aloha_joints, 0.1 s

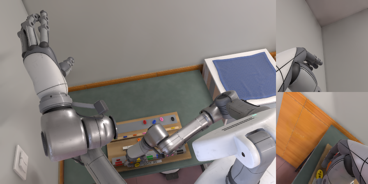R joints 39 37 -76 113 29 -51 29, 493 1 24, 0 0 -100, 49 87 0, 16, tips 16 28 122, 18 74 124, 7 47 80, -11 44 71. L joints 83 10 15 137 17 -102 37, 504 147 852, 77 -62 -17, -35 -19 -92, 104, tips 9 10 133, 25 -112 135, 6 -113 135, -11 -113 131. Torso joints 811. Base. Camera -7 313 1235, 52 -39 -76, -66 -75 -8
[1.454, 0.171, 0.253, 2.396, 0.302, -1.772, 0.649, 1.00, 0.009, 0.010, 0.133, 0.025, -0.112, 0.135, 0.006, -0.113, 0.135, -0.011, -0.113, 0.131, 0.681, 0.639, -1.318, 1.981, 0.499, -0.896, 0.501, 0.15, 0.016, 0.028, 0.122, 0.018, 0.074, 0.124, 0.007, 0.047, 0.080, -0.011, 0.044, 0.071, 0.811, 0.000, 0.000, 0.000]

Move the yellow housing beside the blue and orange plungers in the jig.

[1.454, 0.171, 0.253, 2.396, 0.301, -1.772, 0.649, 1.00, 0.009, 0.010, 0.133, 0.025, -0.112, 0.135, 0.006, -0.113, 0.135, -0.011, -0.113, 0.131, 0.675, 0.634, -1.320, 1.969, 0.493, -0.888, 0.497, 0.15, 0.016, 0.028, 0.122, 0.018, 0.074, 0.124, 0.007, 0.047, 0.080, -0.011, 0.044, 0.071, 0.811, 0.000, 0.000, 0.000]
